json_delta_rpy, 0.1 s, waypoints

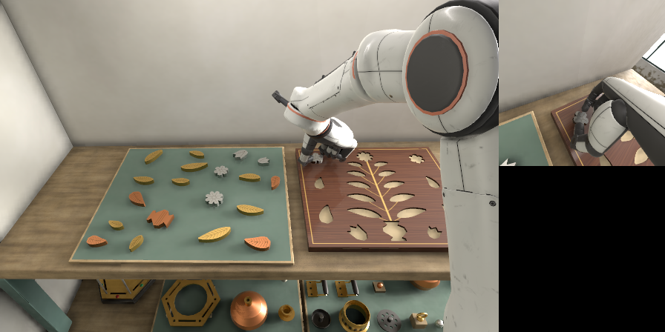R 699 202 23, 15 17 -97, 73 -69 -1, 18, tips 24 39 155, 24 93 157, 9 64 89, -14 61 80, -31 59 72. Base. Camera -35 213 605, 74 19 -65, 22 -97 -4

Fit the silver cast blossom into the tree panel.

{"arm": {"position": {"x": 0.0, "y": -0.1, "z": 0.2}, "grip": 0.02, "thumb": {"thumb_x": 0.0, "thumb_y": 8.0, "thumb_z": -3.0}, "index": {"index_x": 1.0, "index_y": -8.0, "index_z": -3.0}, "middle": {"middle_x": 0.0, "middle_y": -0.8, "middle_z": 0.6}, "ring": {"ring_x": -0.2, "ring_y": 0.4, "ring_z": -0.3}, "little": {"little_x": 0.7, "little_y": -0.4, "little_z": -0.1}}, "base": {"forward": -0.1, "left": 0.1, "turn_left": 0.0}}
